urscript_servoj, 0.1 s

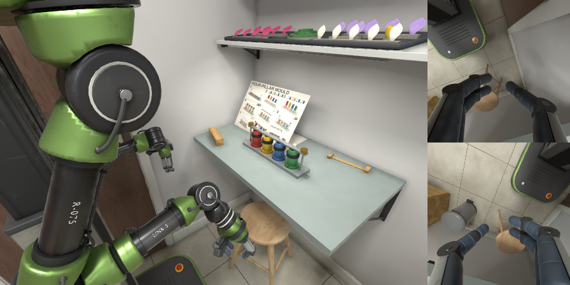R joints -8 -39 133 -41 -76 -105, 271 -271 860, 10 -3 -99, -47 88 -8, 34, tips 0 -26 146, 12 25 146, -12 25 147. L joints -8 -39 133 -41 -77 -104, 272 270 860, 10 3 -99, 45 89 7, 23, tips 0 20 145, 12 -20 146, -12 -19 146. Torso joints 665. Base. Camera 51 -568 1484, 43 74 -52, 84 -54 -8
servoj([-0.1411, -0.6822, 2.3184, -0.7171, -1.3208, -1.8283]) # right
rq_move(186) # right
set_thumb([0.000, -0.026, 0.146]) # right
set_index([0.012, 0.025, 0.146]) # right
set_middle([-0.012, 0.025, 0.147]) # right
servoj([-0.1418, -0.6736, 2.3153, -0.7139, -1.3419, -1.8148]) # left
rq_move(209) # left
set_thumb([0.000, 0.020, 0.145]) # left
set_index([0.012, -0.020, 0.146]) # left
set_middle([-0.012, -0.019, 0.146]) # left
set_torso([0.665])
set_base([0.000, 0.000, 0.0000])

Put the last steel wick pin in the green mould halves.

halt
